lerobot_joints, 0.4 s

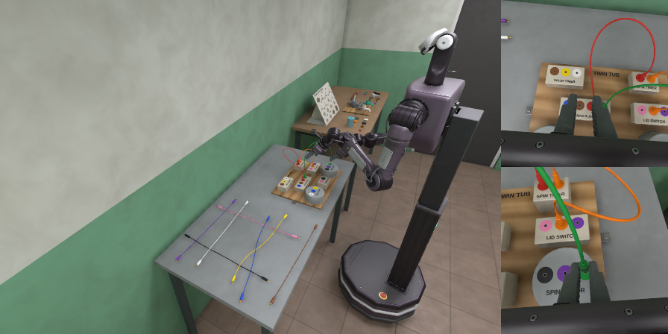R joints 0 21 -40 99 8 -52 27, 494 -73 112, 61 13 -79, 21 -98 0, 11. L joints 1 11 -28 112 54 -72 -14, 525 189 243, 60 13 -79, 20 -98 -1, 19. Torso joints 910. Base. Camera -174 1402 1095, 58 -60 -56, -74 -67 -4
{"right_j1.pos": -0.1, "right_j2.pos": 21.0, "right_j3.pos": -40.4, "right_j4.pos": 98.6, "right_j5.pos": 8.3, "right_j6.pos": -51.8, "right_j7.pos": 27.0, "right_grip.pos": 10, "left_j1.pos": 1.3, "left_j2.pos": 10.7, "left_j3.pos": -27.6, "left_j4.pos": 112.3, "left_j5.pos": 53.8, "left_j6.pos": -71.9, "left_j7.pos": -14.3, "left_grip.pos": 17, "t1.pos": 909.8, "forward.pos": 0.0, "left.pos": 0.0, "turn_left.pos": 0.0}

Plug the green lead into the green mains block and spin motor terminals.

{"right_j1.pos": -0.2, "right_j2.pos": 20.5, "right_j3.pos": -41.0, "right_j4.pos": 95.3, "right_j5.pos": 8.8, "right_j6.pos": -48.5, "right_j7.pos": 27.0, "right_grip.pos": 5, "left_j1.pos": 1.3, "left_j2.pos": 10.7, "left_j3.pos": -27.6, "left_j4.pos": 112.3, "left_j5.pos": 53.8, "left_j6.pos": -71.9, "left_j7.pos": -14.3, "left_grip.pos": 17, "t1.pos": 909.8, "forward.pos": 0.0, "left.pos": 0.2, "turn_left.pos": 0.0}
